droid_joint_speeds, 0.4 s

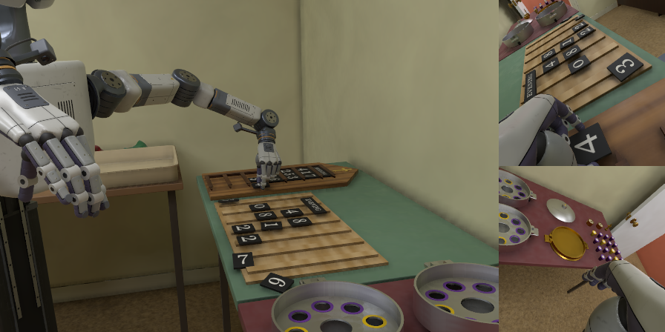R joints 63 66 -30 114 -111 96 -146, 516 -353 323, 0 0 -100, 100 0 0, 96, tips 15 -12 123, 21 106 124, 4 106 125, -13 107 122, -28 104 102. L joints 43 88 -78 51 149 -80 -106, 313 662 32, -14 -10 -98, -59 81 0, 30, tips 15 -15 124, 15 -76 126, 6 -45 65, -10 -42 58, -22 -41 53. Torso joints 681. Base. Camera 959 -744 488, -43 87 -25, 90 43 -5

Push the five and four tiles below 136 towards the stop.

[0.00, 0.00, 0.00, 0.00, 0.00, 0.00, 0.00, 0.00, 0.000, 0.000, 0.000, 0.000, 0.000, 0.000, 0.000, 0.000, 0.000, 0.000, 0.000, 0.000, 0.000, 0.000, 0.000, 0.02, 0.04, 0.03, -0.08, -0.30, -0.02, 0.05, 0.60, -0.001, 0.010, 0.000, 0.000, -0.016, -0.002, 0.000, 0.002, 0.018, 0.000, 0.002, 0.013, 0.001, 0.003, 0.012, 0.000, 0.000, 0.000, 0.000]
